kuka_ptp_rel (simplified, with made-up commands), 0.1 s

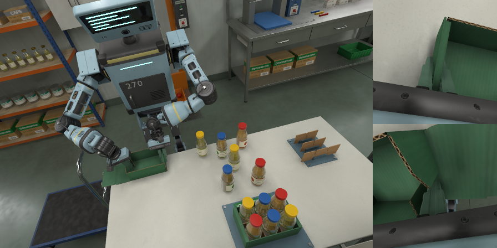R joints 60 39 -63 98 71 -82 51, 437 -168 24, -6 26 -96, -2 -97 -26, 0. L joints 85 16 -105 102 37 -78 99, 460 22 31, 52 1 -86, 1 -100 0, 9. Torso joints 499. Base. Camera 1143 143 878, -73 4 -68, 19 97 -15

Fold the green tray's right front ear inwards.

R: PTP_REL {A1 0.12, A2 -1.21, A3 -0.17, A4 -0.52, A5 0.67, A6 -0.94, A7 0.90}
R: GRIP(0.4)
L: GRIP(0.5)
